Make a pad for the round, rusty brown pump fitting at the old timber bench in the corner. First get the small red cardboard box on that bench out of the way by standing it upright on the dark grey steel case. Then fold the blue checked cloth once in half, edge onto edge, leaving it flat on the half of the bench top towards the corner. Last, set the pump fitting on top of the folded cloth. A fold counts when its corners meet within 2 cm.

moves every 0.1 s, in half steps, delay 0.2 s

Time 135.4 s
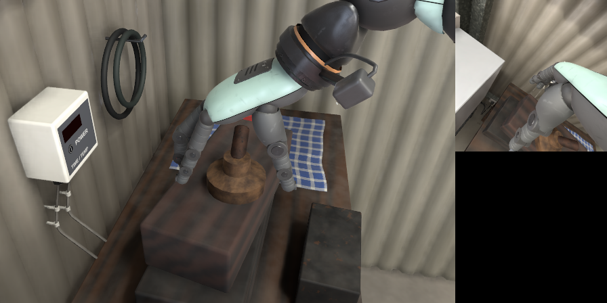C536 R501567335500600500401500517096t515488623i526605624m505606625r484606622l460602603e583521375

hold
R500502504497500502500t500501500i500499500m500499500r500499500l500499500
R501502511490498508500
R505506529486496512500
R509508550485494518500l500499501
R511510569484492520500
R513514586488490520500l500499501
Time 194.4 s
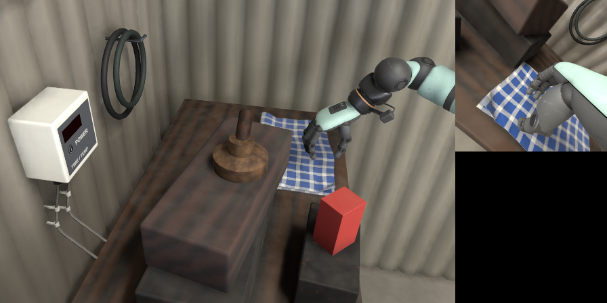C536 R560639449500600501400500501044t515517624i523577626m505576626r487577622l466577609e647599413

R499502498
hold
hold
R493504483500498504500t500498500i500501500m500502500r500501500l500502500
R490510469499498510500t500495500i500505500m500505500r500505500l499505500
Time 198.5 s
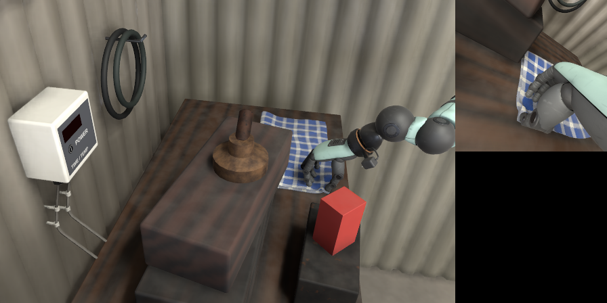C536 R557654436497600501412497546029t515526624i523570626m505570625r487571622l467571609e650599455

Rt500495501
hold
Rt500501501i500496500m500496500r500496500l501497500
Rt500506499i500495499m500498499r501494500l501494500
Rt502524493i499486497m500493498r501494500l501494500
Rt504538484i498480493m500490496r500495500l501495500
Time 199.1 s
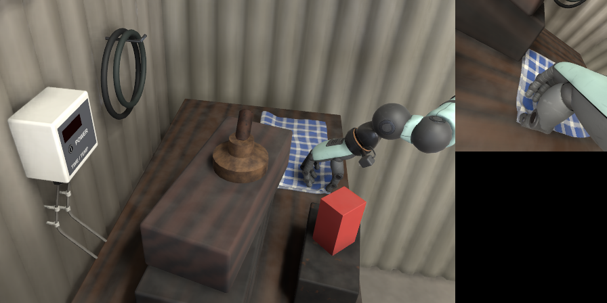C536 R557655436500600500412500547030t515525624i523570626m505569625r487570622l467570609e649599454

Rt504529487m500491497
Rt502511495i499491497m500495499r500496500l501496500
Rt501502500i500495499m500498501
Rt500498502i500496500m500499501r500496500l501496500
Rt500496503i500498500r500497500
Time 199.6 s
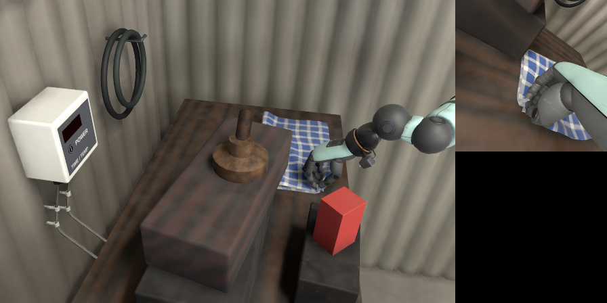C536 R557655436500600500412500547000t516546619i522559623m505561623r488562622l469563609e649599454

Rt500495503m500500501r500497500l501497500
Rt500495502i500500501r500497500
Rt500495502
Rt499495502l500499500
Rr500499500l500498500
Rt499496501r500499500
hold
Rt500492502i500505501m500503501r500504500l499504501
Rt500486502i501512501m500510501r499509500l497513501
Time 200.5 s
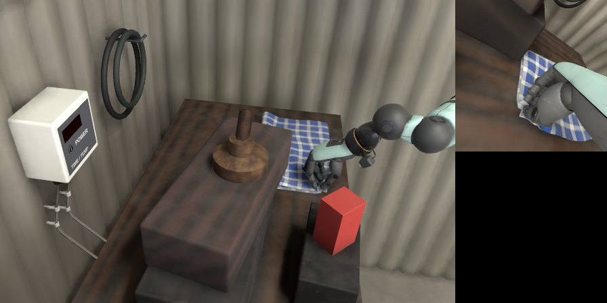C536 R557655436500600500412500547005t515539623i521558625m505560624r489555622l470556609e649599454

Rt500482502i501516501m500514501r498518500l496517500
R502506499t499482501i501514500m500512500
Rt499485500i501510500m500509500r499510500l498507499
R503506501t499487500
Rt500488500i500504500
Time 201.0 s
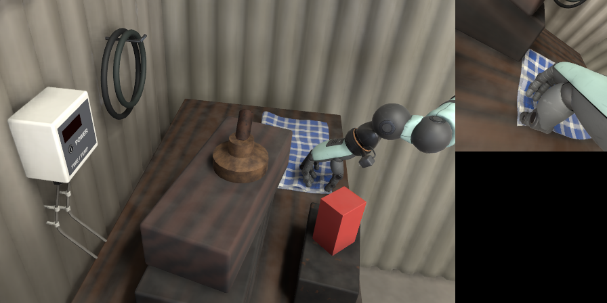C536 R557655436500600500412500547033t515526624i523573625m505573625r487572622l467573610e649599454

Rt500489501l500501500
Rt500491501i500503500
Rt500502500i500499500m500501500r500497500l500498500
Rt501513499i500494500m500497500r500496500l501496500
Rt501522495i499489498m500495499
Rt502522495i499489498m500494499r500498500
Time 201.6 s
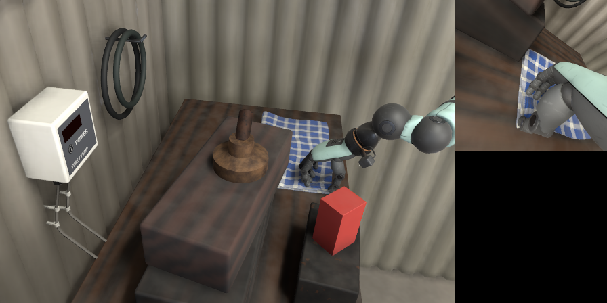C536 R557655436500600500412500547041t515519624i523575625m505576625r487574622l466575609e649599454

Rt501510498m500495500r500496500l501496500
Rt500498502i500498501r500495500l501495500
Rt499493503i500500501r500495500l501495500
Rt499494503i500501501m500499501r500496500l501496500
Rt499495502r500497500l501497500
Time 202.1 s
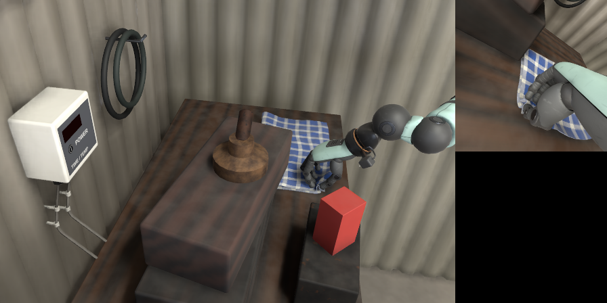C536 R557655436500600500412499547012t517539620i522564624m505568624r487568622l468568609e649599454

Rt499495502i500502501m500499501r500498500
Rm500498500r500498500l500498500
Rr500498500
Rl500498500
hold
Rt500496501
R502504499t500493501i500503501m500502501r500503500l499503500
R502500499t499488502i501507501m500506501r499509500l498510500
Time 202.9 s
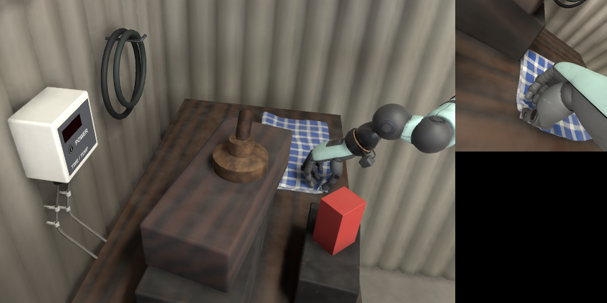C536 R557655436500600500412499547017t516534623i522565625m505566625r488561622l469562609e649599454

R502490499t499485501i501511500m500509500r499514500l497513500
R501476502t500487501i501509500m500508500l498511500
R501464506500494500500t500492500r499506500
R502460515500486500500t500497500
R502468524500482500500
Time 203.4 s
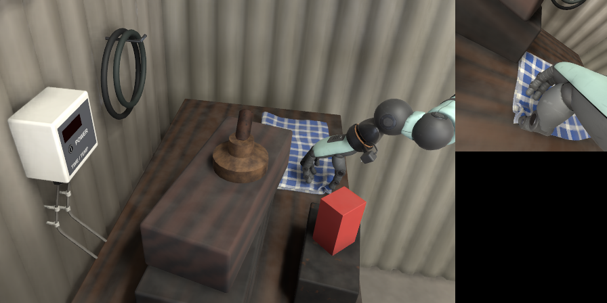C536 R557651437500600500411500546042t515518625i523575625m505575625r487575622l466576609e648600453

R502476524500482500500
R504480523500482500500
R504484520500484500500
R504488516498488501500
R501488511498490501500
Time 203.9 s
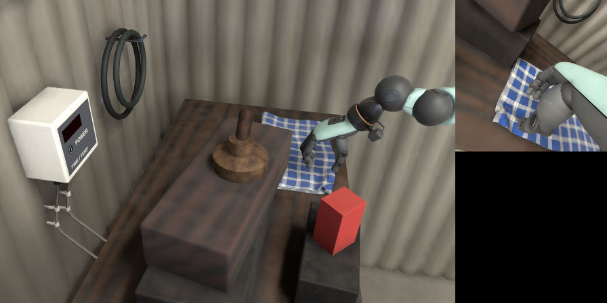C536 R558643443500600501405500531045t515517625i523576625m505576625r487576622l466577609e660597450

R500488509498490501500
R501490511500490500500
R502490508501490502500
R498490508499490503500
R502494508498492501500
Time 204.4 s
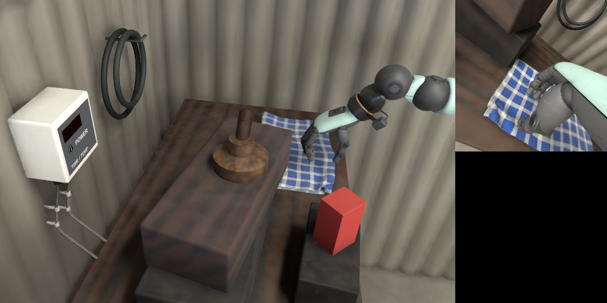C536 R559640447500600500402500521045t515517625i523576625m505576625r487576622l466577609e667594432

R503496505499494498500
R503500501
hold
hold
hold
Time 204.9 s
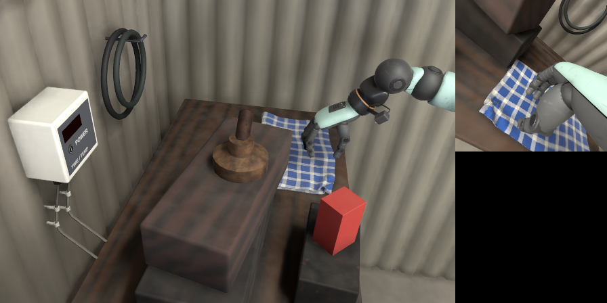C536 R559639448500600500401500516045t515517625i523576625m505576625r487576622l466577609e661595417

hold
R500498500
R500490500e502488499
R500476500e503474501
R500464500e503462501
R500452500e498458497
R500446500e494458494
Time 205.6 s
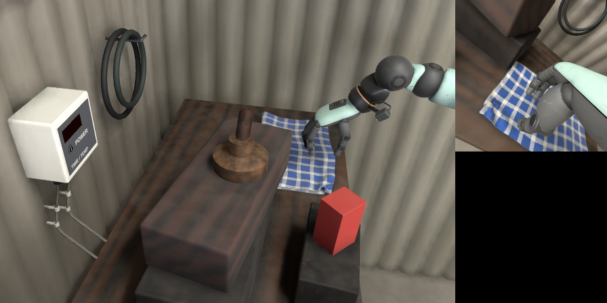C536 R559636448500600500401500516045t515517625i523576625m505576625r487576622l466577609e661593417

R500450500e495460496
R500458500e499460498
R500462500e500460500
R500460500e499460498
R500458500e499460498
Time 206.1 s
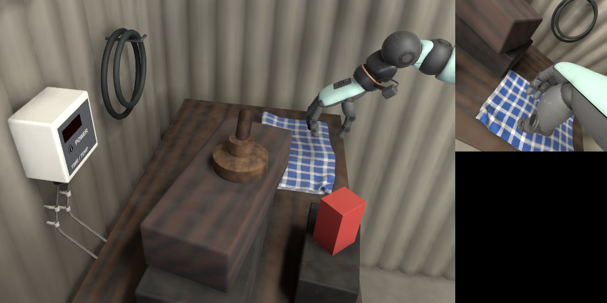C536 R559623448500600500401500516045t515517625i523576625m505576625r487576622l466577609e660581416

R500460500e500460500
R500462500e503460501
R500462500e503458501
R500468500e506456503
R501480502e509466504
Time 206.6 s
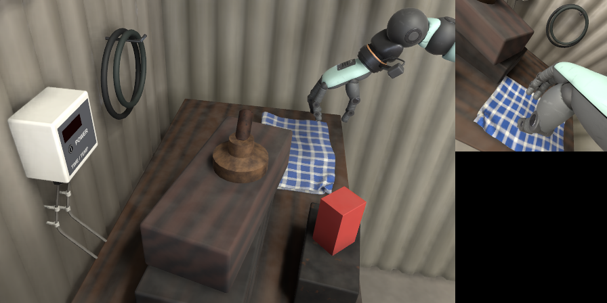C536 R559612448500600500401500516045t515517625i523576625m505576625r487576622l466577609e660570416

R501494502
hold
hold
hold
R499478498502502508500i500501500m500501500r500501500l500501500
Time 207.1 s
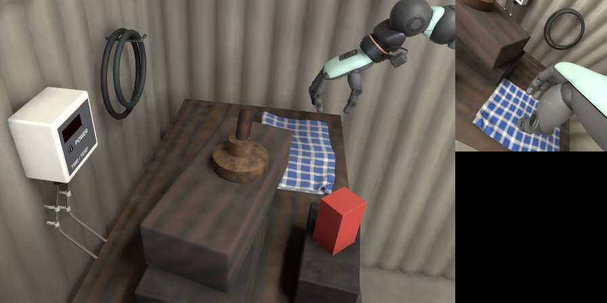C536 R559607448500600500401500516045t515517625i523576625m505576625r487576622l466577609e661563416

R500454496504504516500t500496500i500504500m500504500r500505500l499504500
R494432485504500520500t500493500i501508500m500508500r499508500l498508500
R480422477505494525500t500490500i501510500m500510500r499510500l498510500e542488543
R469438469506488519500t500489500i501510500m500511500r499510500l498509499e527498574
R468460463504484511500t500489500i501510500m500510500r499510500l498507498e499510581
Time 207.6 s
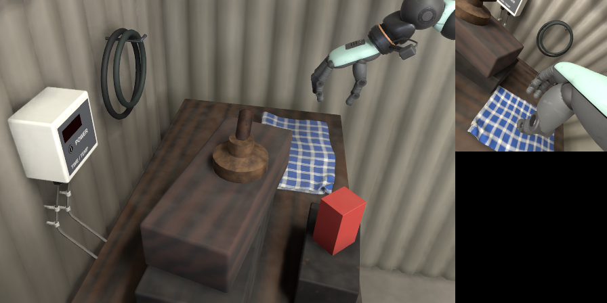C536 R558598447490600502402490517052t515513625i524580625m505581625r486581622l465581610e667561418

R462468460504482507500t500489500i501510500m500510500r499511500l498508497e478516563
R457474455503482505500t500489499i501509500m500511500r499511500l498509496e458522555
R448480447503480505500t500490499i501510499m500511500r499510500l498510495e438526553
R441484439504478503500t500492499i501508499m500509500r499508499l498507496e420530537
R433486432502480499500e401530519
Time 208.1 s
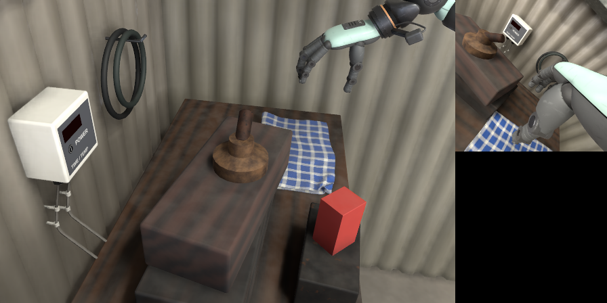C536 R548586436478598504402478502087t515496624i525597625m505598625r485598622l462595607e665563437

R426488424502482499500r500502500e386528501
R424488421500484500500e381522484
R426488420499486498500
R425488423499492498500
R423490424497496499500
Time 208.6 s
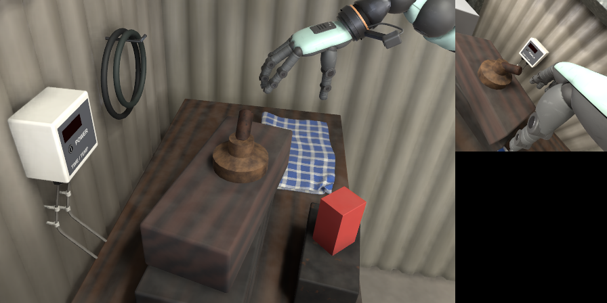C536 R529582417477597501404478484096t515488623i526606624m505607625r484606622l461599605e638571440

R429490425496502497500
R437492436496508497500
R450492447495510498500
R470498471497510499500
R485498485
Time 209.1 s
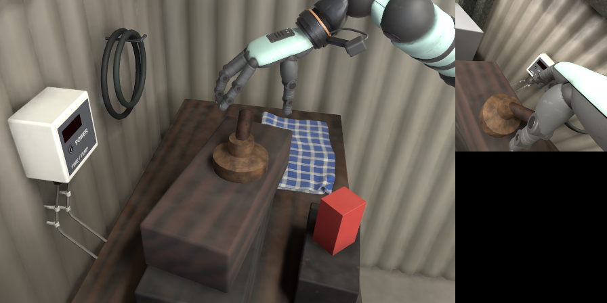C536 R509579396479598498404479482096t515488623i526605624m505607625r484606622l461599605e609569425

R495498496
hold
hold
hold
hold
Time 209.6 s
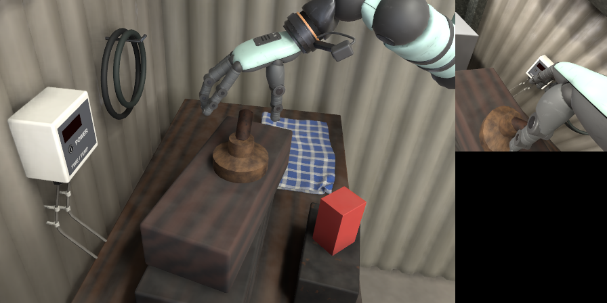C536 R504579392479598498403479487096t515488623i526605624m505607625r484606622l461599605e604568421

hold
hold
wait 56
R499518498499502494500
R499536498500506488500
R497550499501508486500
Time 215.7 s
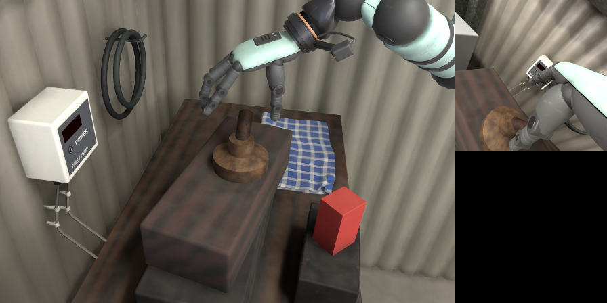C536 R505579392479598498403479487096t515488623i526605624m505607625r484606622l461601604e604568421

R499558498502508483500
R500560500502508483500
R499556498501508486500
R498548501501506490500
R498538501501504493500
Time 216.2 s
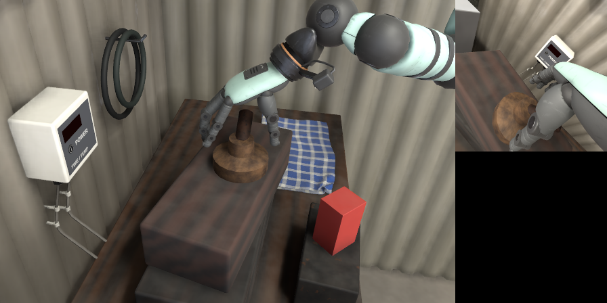C536 R505594391494600500400494494096t515488623i526605624m505607625r484606622l461601604e602567419

R500532500
R500526500499502498500
R500516500
R499504498500500500500
hold
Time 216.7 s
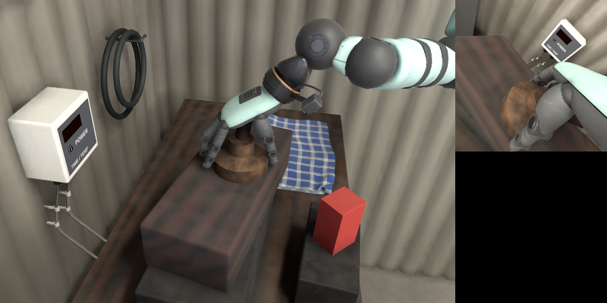C536 R505604392500600500400500497096t515488623i526605624m505607625r484606622l461601604e602567421

hold
Rt501501501
hold
Rt501506502i500498501m500498500r500498500l500498501
Rt500502501i500499501m500495500r500495500l501496502
Rt500501500l501496502
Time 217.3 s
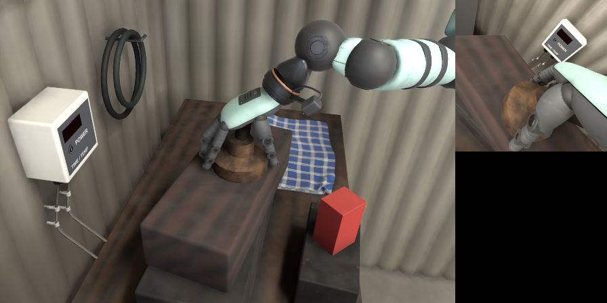C536 R505604391500600500400500497096t515487623i526606624m505607625r484606622l461601604e603567421

Rm500495500r500496500l501495502
Rm500495500r500496500l501495502
Rt500512504i500495502m500499500l499502499
Rt501531506i499486504m500494501
Rt501548503i498477504m500488500
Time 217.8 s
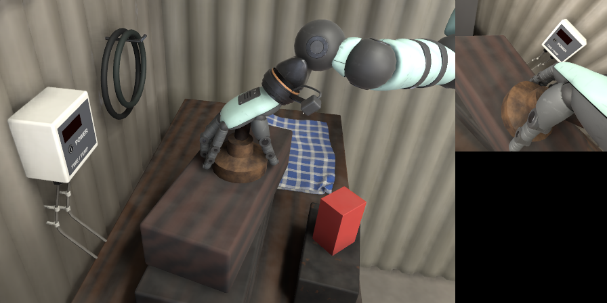C536 R504604391500600500400500497096t515486622i526605625m505602625r485600622l463591608e602567421

Rt502550501i498474504m500484500
Ri498473504r500493501
Rt504548500i498473504
Rt505548500i498473504
Ri498474504
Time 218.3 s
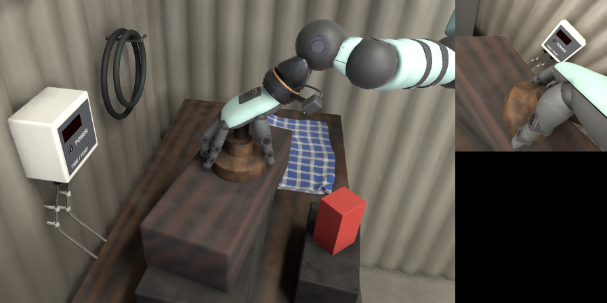C536 R505603391499600500400499497096t513492624i526604625m505602625r485599622l462594607e603567421

hold
hold
Rt506548500i498474504
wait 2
R501488502500494500500
R504472507499490503500
R512464525500492504500
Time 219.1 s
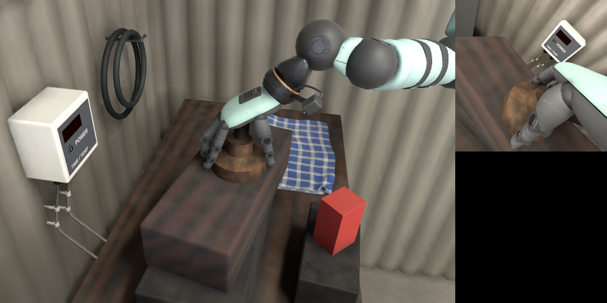C536 R504603391499600500400499497095t514492624i526603625m505601626r485597622l462595607e603568421

R521462546499494503500
R532478567500498500500
R535492576501504502500
R538498582501508502500
R538498582502510499500
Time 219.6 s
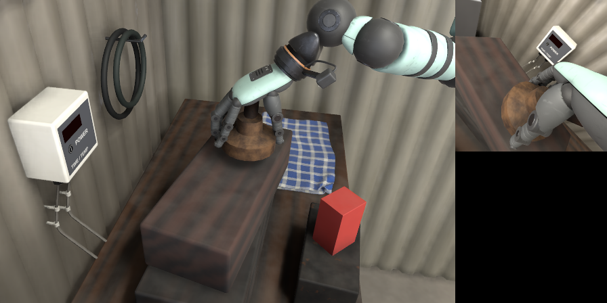C536 R510597401497600499400497491095t515492624i526603625m505601626r485596623l462595607e609570427

R537500580502512499500
R537502580500514500500
R538502584500516500500t503547501i498475504r500496500
R537500583500518500500
R538500582500520500500
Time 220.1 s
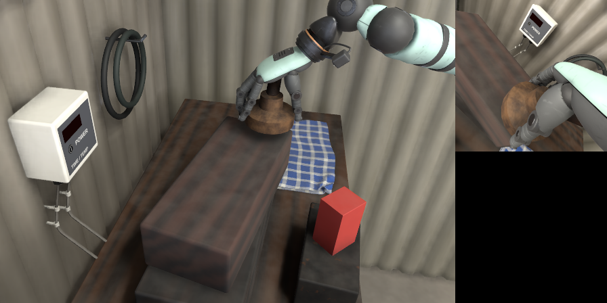C536 R521597423496600500400496501095t515492624i526603625m505601626r485596623l462595607e623572435

R539506583502522499500
R538518582502526499500
R536530578500530500500
R534546570500532500500
R529560564502532499500
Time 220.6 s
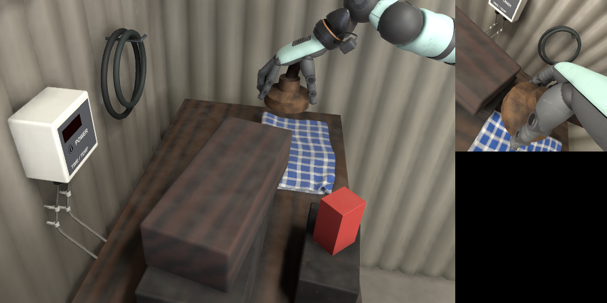C536 R532599445497600500402497522095t515491624i526602625m505600626r485596622l462595607e636571437

R526566559501532497500
R528568558501532497500
R527570556500530500500
R526570554500528500500
R524568551501524497500
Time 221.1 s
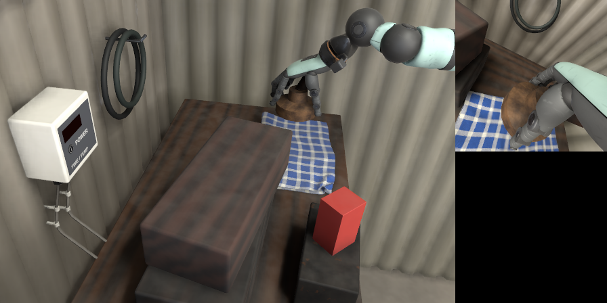C536 R541616463499600500414499551095t515491624i526602626m505600626r485596622l462595607e645570435

R520566544501522497500t502548501i499476504m500487500r499497500
R513566532500518500500
R509564520500512500500i499476504r499497500
R503560510502508499500i499477504m500486500r499496500
R500554504502506499500t504547501i499477504r499496500
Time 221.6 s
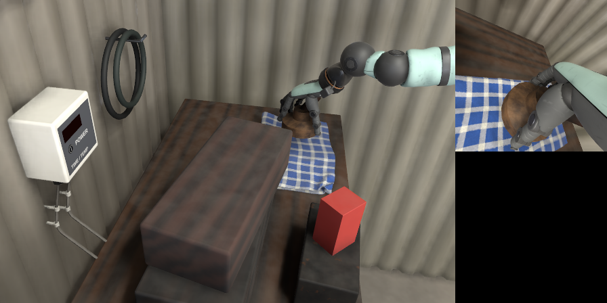C536 R547636475500600500427500569095t514491624i526602626m505600626r485596622l462595607e645570432

R500540500i499477503r499497500
R500526500i499477503r499498500
R498516501i499477503r499497501
R498512501500502500500i499478503m500484500r499495501
Ri499478503r499492501
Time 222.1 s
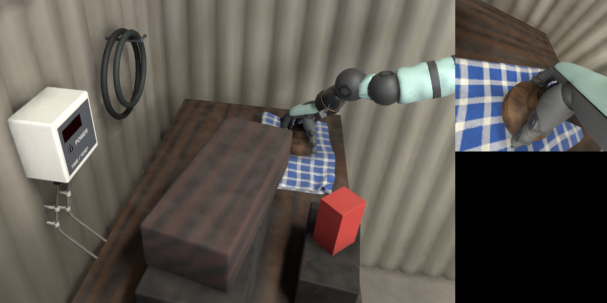C536 R548650476500600500430500572094t514492624i525601626m505602626r485597622l462595607e641571433

R500498500i499478503r499493501
Ri499478503r499493501
Ri499478503r499493501
R500500500t502534503i499483503m500488501r499495500
Rt501511502i500494501m500496500r500498500l500501500
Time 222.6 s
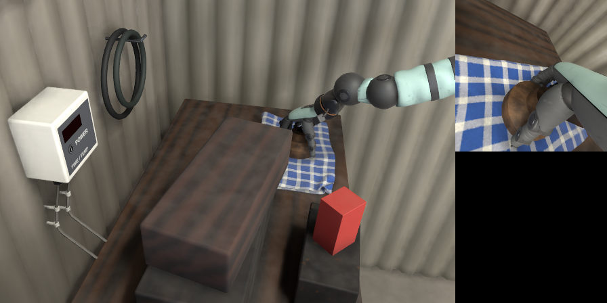C536 R548653476500600500431500572094t515493624i525601626m505602626r485597622l462595607e640571433

Rt500499500i500501500m500501500r500501500
hold
Rm500501500r500501500l500501500
Rt500501500i500499500m500501500r500501500l500501499
Rt500499500i500501500m500502500r500503500l499502499
